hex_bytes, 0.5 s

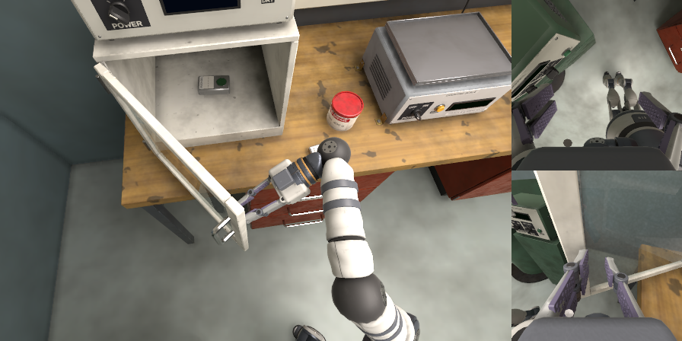R -22 616 180, -81 43 -41, -45 -1 89, 26. L -156 672 -293, 0 100 0, 51 0 86, 120. Camera 1807, 0 91 41, 100 0 0

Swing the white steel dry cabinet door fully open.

996710DAD7F497C812C86800800800800800800000
